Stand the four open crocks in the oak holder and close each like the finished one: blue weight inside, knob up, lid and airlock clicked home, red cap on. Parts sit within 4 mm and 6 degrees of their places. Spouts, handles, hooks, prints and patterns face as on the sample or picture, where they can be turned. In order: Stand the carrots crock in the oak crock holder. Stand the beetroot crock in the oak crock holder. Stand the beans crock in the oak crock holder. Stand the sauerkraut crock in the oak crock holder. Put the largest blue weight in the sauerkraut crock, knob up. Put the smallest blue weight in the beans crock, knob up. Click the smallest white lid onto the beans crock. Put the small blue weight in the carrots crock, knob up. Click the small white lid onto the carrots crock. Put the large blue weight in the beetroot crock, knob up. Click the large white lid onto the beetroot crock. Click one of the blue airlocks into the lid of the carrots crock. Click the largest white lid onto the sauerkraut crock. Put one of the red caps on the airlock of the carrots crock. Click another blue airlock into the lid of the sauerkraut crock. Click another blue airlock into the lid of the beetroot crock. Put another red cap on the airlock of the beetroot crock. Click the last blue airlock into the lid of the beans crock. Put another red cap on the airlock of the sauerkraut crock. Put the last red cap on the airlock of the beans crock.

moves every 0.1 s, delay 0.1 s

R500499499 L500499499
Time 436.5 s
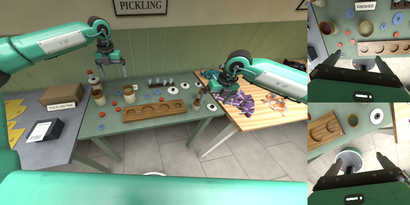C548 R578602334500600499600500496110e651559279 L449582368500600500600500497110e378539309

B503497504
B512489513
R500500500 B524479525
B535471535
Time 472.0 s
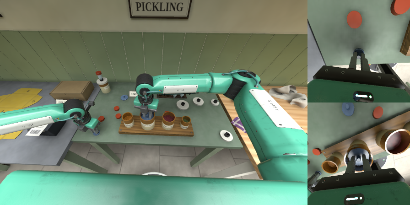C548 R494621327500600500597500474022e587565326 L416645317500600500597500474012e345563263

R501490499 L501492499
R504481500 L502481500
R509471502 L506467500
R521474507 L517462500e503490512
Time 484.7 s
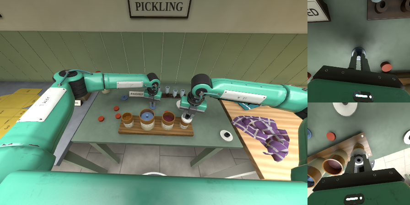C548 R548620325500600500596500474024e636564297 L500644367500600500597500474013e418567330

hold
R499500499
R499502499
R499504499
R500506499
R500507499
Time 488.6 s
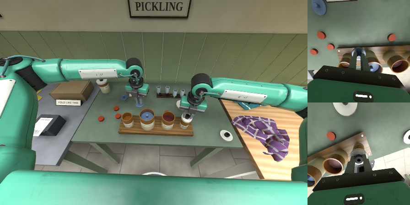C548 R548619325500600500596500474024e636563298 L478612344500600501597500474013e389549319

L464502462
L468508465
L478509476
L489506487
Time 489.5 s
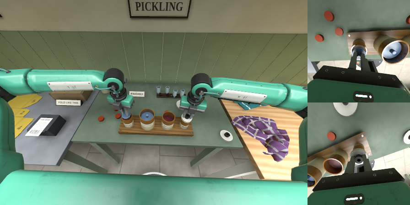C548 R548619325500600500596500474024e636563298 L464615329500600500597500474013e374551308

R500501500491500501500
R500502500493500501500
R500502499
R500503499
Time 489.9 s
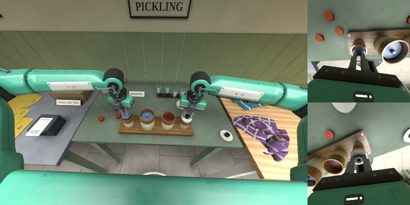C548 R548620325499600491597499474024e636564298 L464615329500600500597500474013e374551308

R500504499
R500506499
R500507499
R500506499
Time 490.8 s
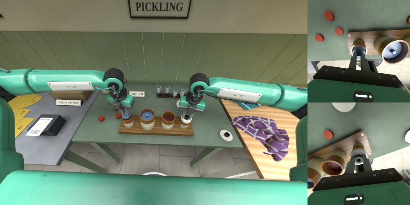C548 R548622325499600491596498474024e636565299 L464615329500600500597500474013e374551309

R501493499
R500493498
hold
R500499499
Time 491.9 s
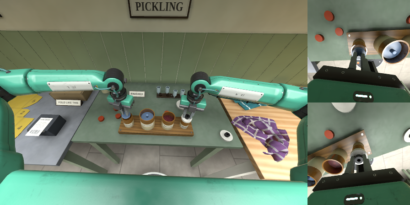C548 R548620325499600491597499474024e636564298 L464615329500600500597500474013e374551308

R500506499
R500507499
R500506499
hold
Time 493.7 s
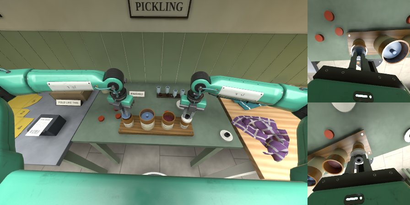C548 R548621325498599489597499474024e636565298 L464615329500600500597500474013e374551308

R500506499
R500508498
hold
R500501499
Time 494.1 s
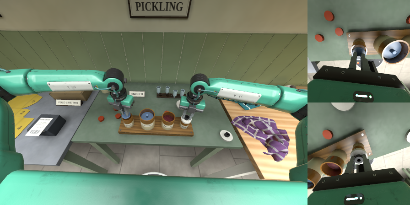C548 R548624325498599489597499474024e636566298 L464615329500600500597500474013e374551308

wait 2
R500504499
R500509499
R500514499
R500516499
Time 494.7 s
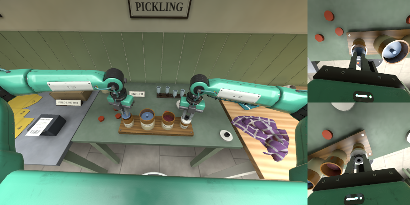C548 R548624326498599489597499474024e636567299 L464615329500600500597500474013e374551309

R500510499e498503501
R500503499e499497501
R500502499e500500500
Re500501500
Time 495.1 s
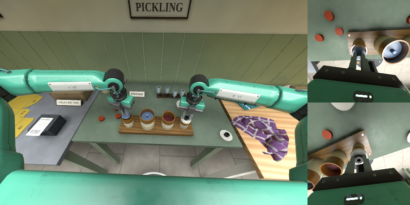C548 R548624326498599489597499474024e636566298 L464616329500600500597500474013e374552308

hold
R500501499
R500499499
hold
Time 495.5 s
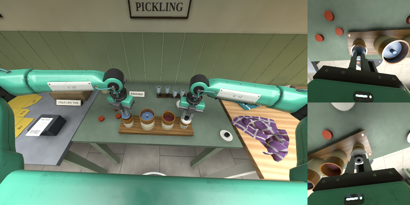C548 R548624326498599489597499474024e636566298 L464616329500600500597500474013e374551308

hold
hold
R500499499500500500513
R500500499
R500501499
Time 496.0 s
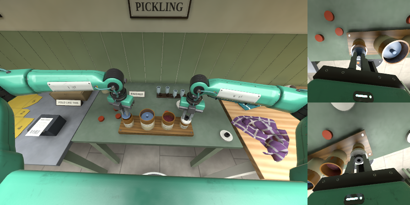C548 R548624325497599489597500474037e636566298 L464616329500600500597500474013e374551308

hold
hold
R500498499
R500493499
R502482498
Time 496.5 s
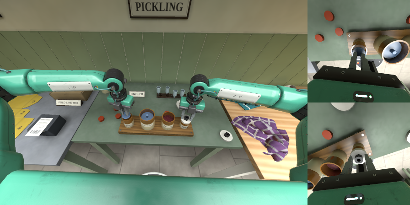C548 R548623325497599489597500474037e636565298 L464616329500600500597500474013e374551308

R507472497501500500500
R519480494
R533498491502500499504
R543512489502500499500
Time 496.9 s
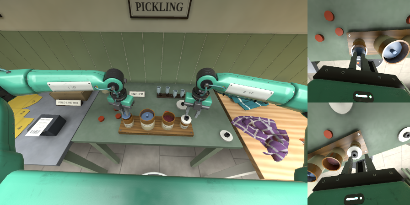C548 R556617323498600491597500474041e643562291 L464616329500600500597500474013e375551308

R546517488502500500500
R546518487502500500500
R545517488503500499500
R546517488e522499454
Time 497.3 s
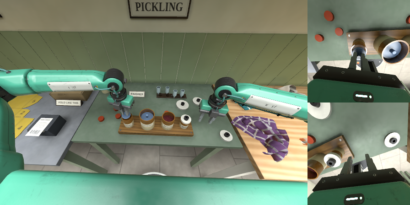C548 R576624319498600494597500474041e655564271 L464616329500600500597500474013e374551308

R546518488502500499500e519497454
R545517489503500499500
R545517488503500499500
R544517488502500499500
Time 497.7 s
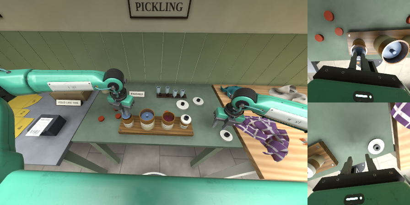C548 R596632314499600498597500474041e662563250 L464616329500600500597500474013e374551308

R540517489502500499500
R528512493
R514506497
R504502499
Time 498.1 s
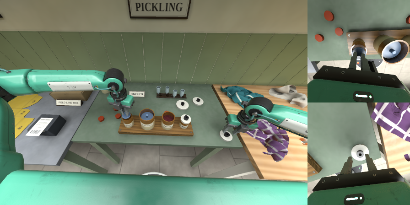C548 R609638311500600499597500474041e664562239 L464615329500600500597500474013e374552309

R500500499
hold
hold
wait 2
R499508499 L499502500
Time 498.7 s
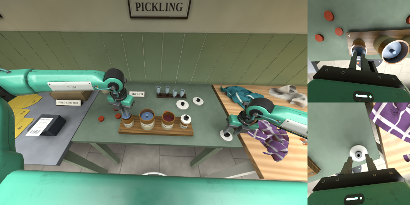C548 R609638311500600499597500474041e664562239 L464616329500600500597500474013e374552309

R499518499 L499506500
R499519499 L500512500
R500513499501500500477 L500517499
R500506499 L499518499
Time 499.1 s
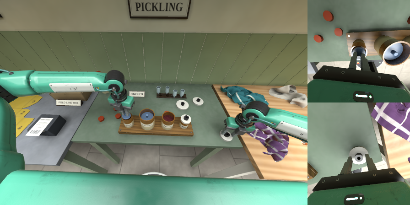C548 R609645311500600499597500474041e664563240 L464619329500600500597500474013e374554309

L499516499
R499500499 L499511499
L500506499
R500500499500500500493 L500503499
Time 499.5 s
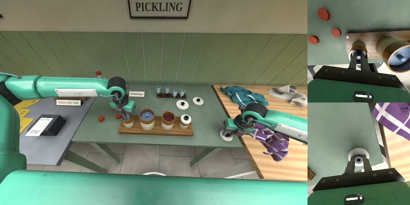C548 R609646311500600500597500474024e664564240 L464626329500600500597500474013e375557309

R500500499500500500504
hold
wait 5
L499499499500500500510
hold
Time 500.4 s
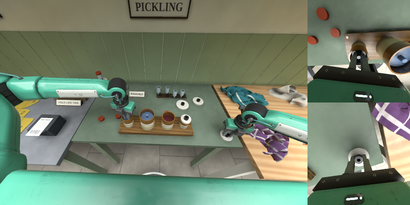C548 R609646311500600500597500474024e664564240 L464626329500600500597500474013e375557309

hold
hold
R499497499 L500497499
R499492499 L500493499
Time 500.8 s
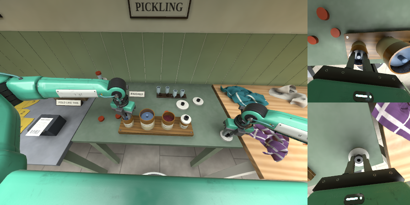C548 R609646311500600500597500474024e664564240 L464626329500600500597500474023e375557309

R497481500 L499484501500499500500
R494467500 L497472504500496500500
R483462501 L493475514500489500500
R467468502 L489492529500478500500e499495499
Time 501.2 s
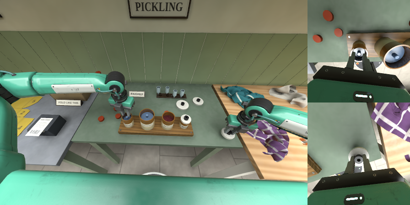C548 R605634311500600500596500474024e664562240 L463617333500600500598500482023e374553309

R456476505 L485508541500471500508e501502501
R451479506e490500547 L484515546501467500500e502505503
R449479506 L483516546501466500500
R450479505 L483515545501466500500
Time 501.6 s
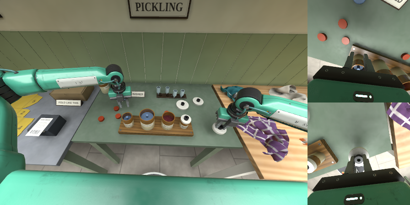C548 R586624314500600500597500474024e660562258 L457622351500600500596500528031e375555309

R451480504 L484515545501466500500
R451480504 L484516545501466500500
R450481505e471494553 L484516546500466500500
R449482505 L484516546501466500500e517507513
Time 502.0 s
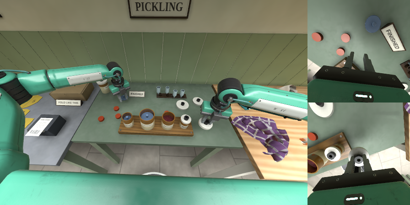C548 R564616316500600500597500474024e650561280 L450629371500600499569501572031e379559313

R449486505 L484516544501467500500
R449491505 L486516542501469500500
R447493505 L489514533501475500500
R447494506 L494508518501486501500
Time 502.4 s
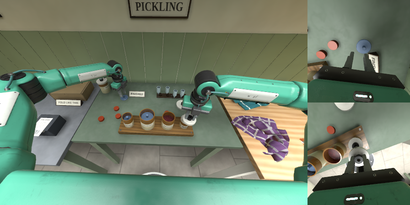C548 R542611319500600500597500474024e633559301 L444636389500600499531501595031e387562317

R447494505 L498503507501494501500
R448494505
R447494505
R448495505e449496526 L500499499
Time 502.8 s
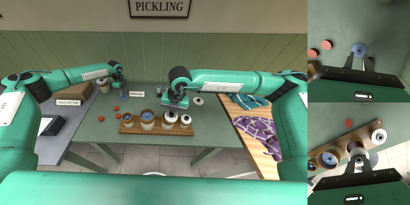C548 R519609321500600500597500474024e611559317 L443637391500600500526500597031e388563318

R448497506e448496522
R448499506e449499519
R449500505e449500515 Le503500502
R449499505
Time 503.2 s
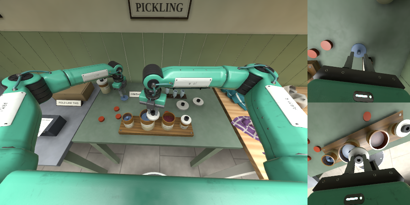C548 R496609324500600500597500474024e588558325 L443638391500600500526500597031e388563318

R449500505
R448501506
R452508505
R458517504
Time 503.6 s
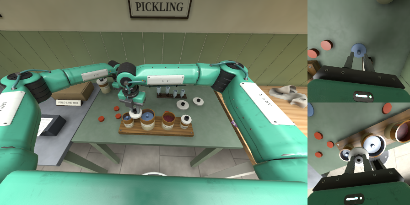C548 R474611327501600500597499474024e567558328 L443637391500600500526500596031e389562318

R470520503
R484514502
R495506501
hold
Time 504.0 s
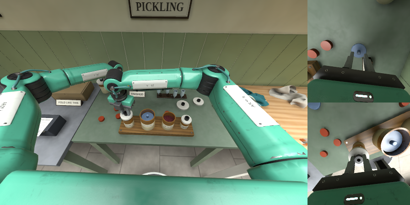C548 R465617328500600500597500474024e558561328 L444637391500600500526500596031e389562318

hold
hold
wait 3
R502499498 L502498499
hold
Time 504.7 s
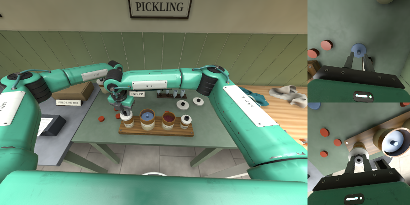C548 R465617328500600500597500474024e558561328 L443637391500600500526500596031e389562318

hold
hold
R501502499 L501508499
R501504499 L501517499
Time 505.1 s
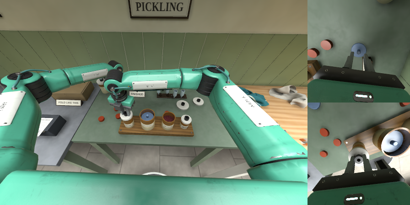C548 R465617328500600500597500474024e558561328 L444637391500600500526500596031e389563318

R501504499 L501518499
R501504499 L501512499
R501506499 L501505498
R501507499
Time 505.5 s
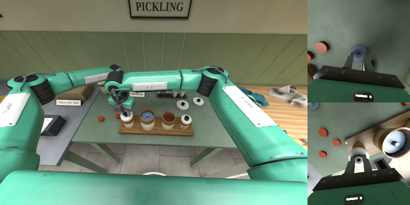C548 R465620328500600500597500474024e558563327 L444644391500600500526500596031e390566319

R501504499 L501499499
hold
hold
hold
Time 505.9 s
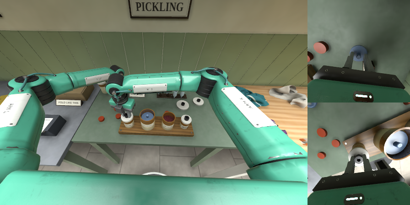C548 R465621328500600500597500474024e558563328 L444645391500600500526500596031e390566319

R501504498 L500499499500500500479
R501509499
R501513499 L501499499
R501515499
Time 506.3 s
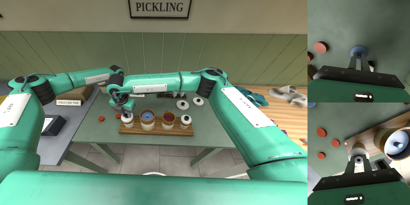C548 R465622329500600500597500474024e558564328 L444645391500600500526500596013e390566319

R501509499
R501502499 L500500500500500500496
R501501499 L500499500
hold
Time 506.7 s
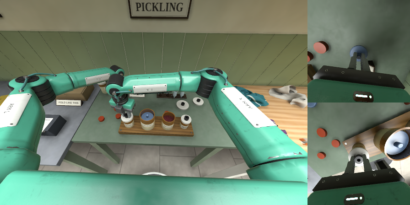C548 R465622328500600500597500474024e558564328 L444645391500600500526500596013e390566319

hold
R501499499500500500500
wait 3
R501499499500500500514
hold
hold
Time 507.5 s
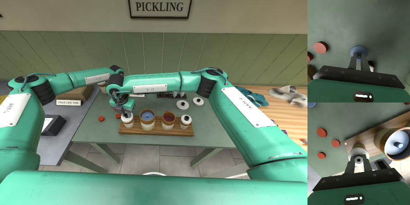C548 R465622328500600500597500474035e558564328 L444645391500600500526500596013e390566319

hold
hold
R501495498
R502490498
R506479501
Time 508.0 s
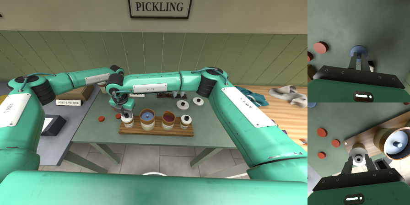C548 R465620328500600500597500474038e558563328 L444645391500600500526500596013e390566319

R513470504
R527476510 L501494499
R541490516500500500503 L501488499
R550500520 L503474498
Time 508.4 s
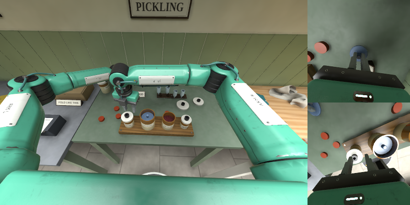C548 R476611333500600500597501474040e569558328 L444643391500600500526500596013e390565319

R552502520 L505460496500502500500
R552504519 L515459487500507500500
R551506519500500499500 L527468477500512500500
R551508520 L535476471500515500500
